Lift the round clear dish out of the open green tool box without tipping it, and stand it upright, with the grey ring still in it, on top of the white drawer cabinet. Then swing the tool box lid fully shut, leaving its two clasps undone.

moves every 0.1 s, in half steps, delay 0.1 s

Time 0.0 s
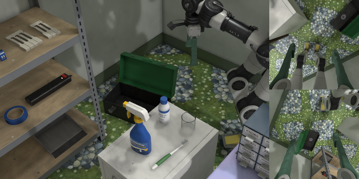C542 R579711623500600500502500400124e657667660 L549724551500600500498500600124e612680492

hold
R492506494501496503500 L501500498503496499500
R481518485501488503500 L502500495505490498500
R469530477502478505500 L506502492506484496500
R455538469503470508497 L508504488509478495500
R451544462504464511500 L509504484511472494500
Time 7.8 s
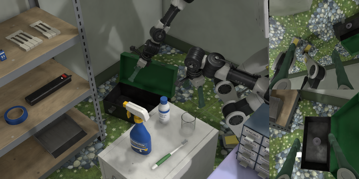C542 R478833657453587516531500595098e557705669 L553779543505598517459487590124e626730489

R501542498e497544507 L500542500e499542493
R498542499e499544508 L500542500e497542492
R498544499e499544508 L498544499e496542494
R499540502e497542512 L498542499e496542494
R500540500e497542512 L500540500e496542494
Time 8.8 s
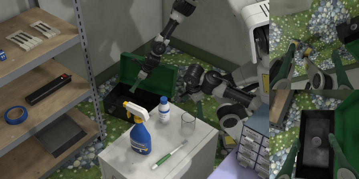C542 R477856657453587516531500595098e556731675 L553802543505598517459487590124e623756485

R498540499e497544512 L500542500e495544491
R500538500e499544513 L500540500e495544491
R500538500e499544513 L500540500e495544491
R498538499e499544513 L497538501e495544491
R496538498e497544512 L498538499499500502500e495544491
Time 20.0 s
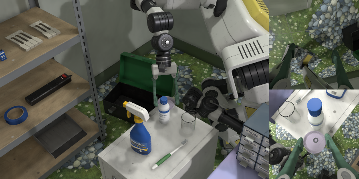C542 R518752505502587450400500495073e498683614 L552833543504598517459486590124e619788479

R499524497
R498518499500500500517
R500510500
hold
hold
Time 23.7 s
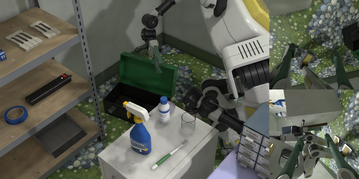C542 R518797626519525405491597524073e562722715 L552833543504598517459486590124e619788479

R518538600503526488500
R517538602502526490497
R517538602503526493500
R515538603505526494497
R510540603506526496500
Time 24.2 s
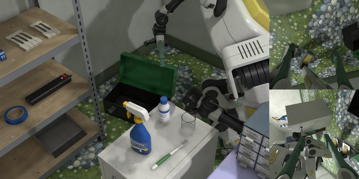C542 R523807654498526404507596526066e574719719 L552833543504598517459486590124e619788479

R508544603506526501497
R504548603507528503500
R500550601509528504496
R500556592510530507500
R499560585511530509496
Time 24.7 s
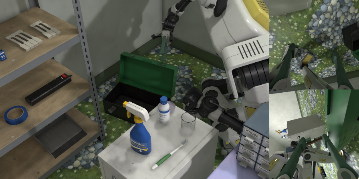C542 R524819682475532409514595530056e583724719 L552833543504598517459486590124e619788479

R498570578511532509500
R492576571513536510497
R493580554512538512500
R492578538510538511497e538584451
R490576517508538510500e537580449
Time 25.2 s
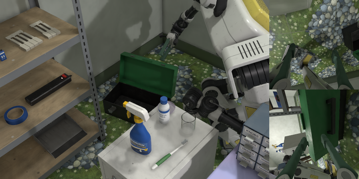C542 R523837702447537424515593535049e593741713 L552833543504598517459486590124e619788479

R485578504508544512497e541578444
R488572492504542511500
R488562492503536508500
R489548491504528506500
R491532491503520503500
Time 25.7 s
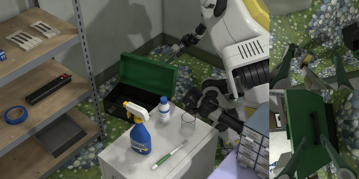C542 R521856704422535448518592534043e601760699 L552833543504598517459486590124e619788479

R494516495503512503500
hold
R500502500500502500500
hold
R498502499500500500497
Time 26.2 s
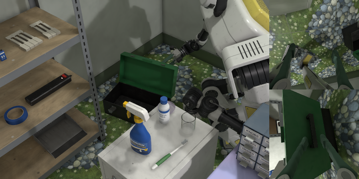C542 R520860703417534457520592534043e603764694 L552833543504598517459486590124e619788479

R488506492
R476510485500500500496
R467514481
R463516479
R469514481
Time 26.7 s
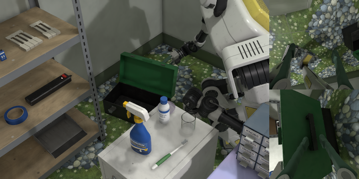C542 R516862700416534457519592534037e600766693 L552833543504598517459486590124e619788479

R476510485
R486506492
hold
hold
R499500502500500500477
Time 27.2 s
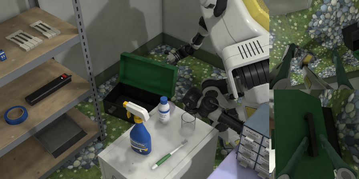C542 R510865697417534457520592534037e596768691 L552833543504598517459486590124e619788479

hold
hold
hold
hold
hold
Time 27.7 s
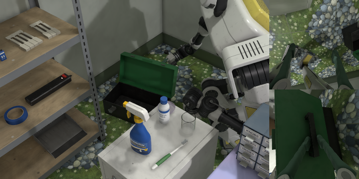C542 R510864697416534456519592534021e596768691 L552833543504598517459486590124e619788479

R502502501501500498500
R499498497507500494493
R496490494513500491500
R491480485517500488500
R488474479519500487500
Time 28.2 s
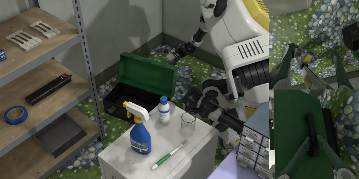C542 R509863696418541460524588541021e599763696 L552833543504598517459486590124e619788479

R484470473522500486500
R483470470524500485500
R480472467527498484500
R481476465527498484500
R480478462525500483500
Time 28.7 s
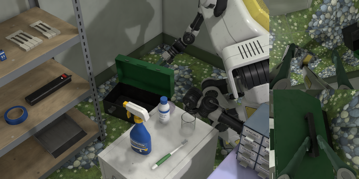C542 R505857690427563474536569563021e599742712 L552833543504598517459486590124e619788479

R478482461525500483500
R478486461527500484500
R479490460527500484500
R479492460527500484500
R479496460527500484500e469528486
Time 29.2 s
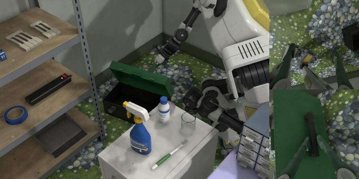C542 R499852679441580498547537580021e591737715 L552833543504599517459486590124e619788479

R479500460527500484500
R479504460527500484500
R479506460527500484500
R479510460527500484500
R478514461528500482500
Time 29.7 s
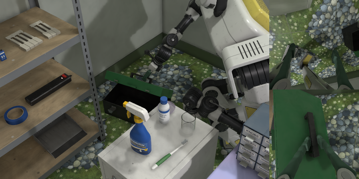C542 R494853670454586520551508586021e583748708 L552833543504599517459486590124e619788479

R478516461530500483500
R479520464529500485500
R480522467527500484500
R481524469527500484500
R485524471525500483504
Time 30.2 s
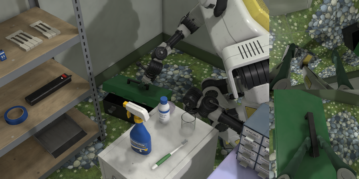C542 R488858660470583547548471582021e566768684 L552833543504599517459486590124e619788479

R487522476522500486500
R489518482518500490500
R491516485515500491500
R493514486512500492500
R492514488512500492500
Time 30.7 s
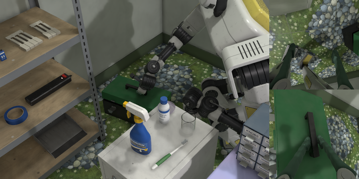C542 R485863655479575563544450574021e554773668 L552833543504599517459486590124e619788479

R494512489510500493500
R495508491506500496500
hold
hold
R496504494496498500516
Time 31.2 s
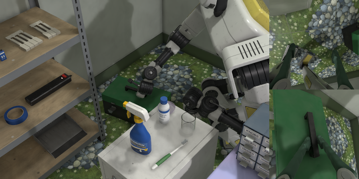C542 R485865654482571568543443570020e550774662 L552833543504598517459486590124e619788479

hold
hold
R496504494497498501500
hold
hold
R501506494497500501508
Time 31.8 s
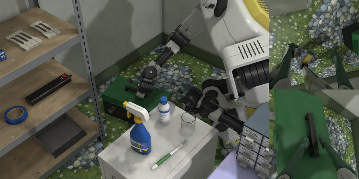C542 R484864654482571568542444571035e550774663 L552833543504598517459486590124e619788479

R501492483
R503476469498498499519
R505448474500500500500
R505426480500500500524
R501422498
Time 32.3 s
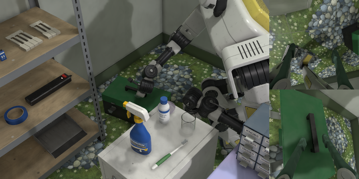C542 R485858649481572567542444572060e553775663 L552833543504598517459486590124e619788479

R497426512502500501513
R497444516
R497462512
R499482506
R499494502
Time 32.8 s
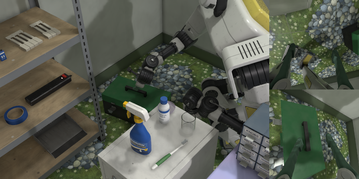C542 R485841650481572567542445572080e559777665 L552833543504598517459486590124e619788479

hold
hold
hold
hold
hold
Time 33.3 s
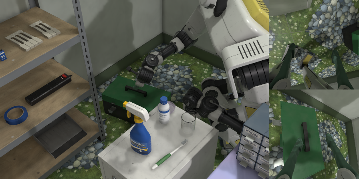C542 R485840651481572567542444572080e559777665 L552833543504598517459486590124e619788479

hold
hold
hold
hold
hold
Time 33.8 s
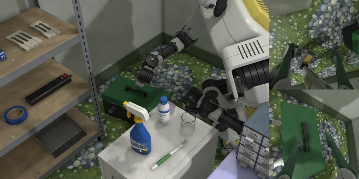C542 R484840651481572567542444572080e559777665 L552833543504598517459486590124e619788479

done
